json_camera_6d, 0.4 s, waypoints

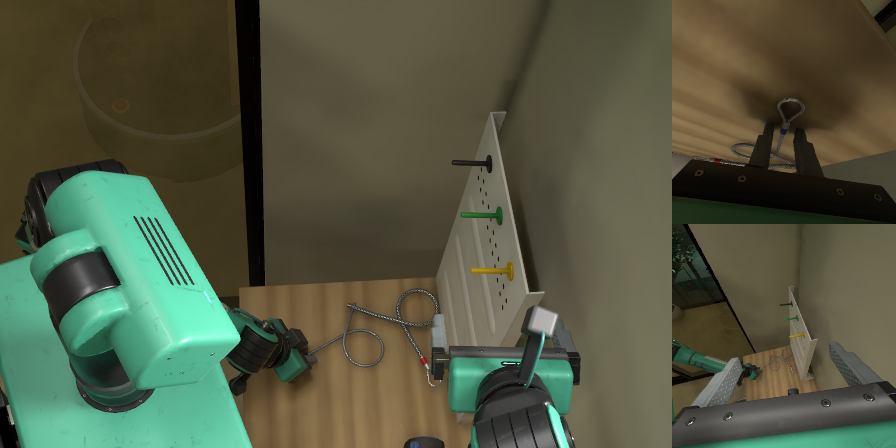R 167 109 996, 5 -40 92, 100 2 -5, 110. L -57 243 1809, 41 18 89, -52 -76 39, 25. Base. Camera 1709, 6 -49 -87
{"right": {"position": [0.167, 0.109, 0.996], "rotation": [-0.004, -0.917, -0.400, 0.999, 0.017, -0.048], "gripper": 0.110}, "left": {"position": [-0.057, 0.243, 1.809], "rotation": [-0.746, 0.629, 0.217, -0.524, -0.756, 0.391], "gripper": 0.025}, "base": [0.000, 0.000, 0.000]}

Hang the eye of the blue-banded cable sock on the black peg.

{"right": {"position": [0.167, 0.109, 0.996], "rotation": [-0.005, -0.916, -0.400, 0.999, 0.016, -0.049], "gripper": 0.110}, "left": {"position": [-0.058, 0.243, 1.808], "rotation": [-0.746, 0.629, 0.217, -0.524, -0.756, 0.391], "gripper": 0.000}, "base": [0.000, 0.000, 0.000]}
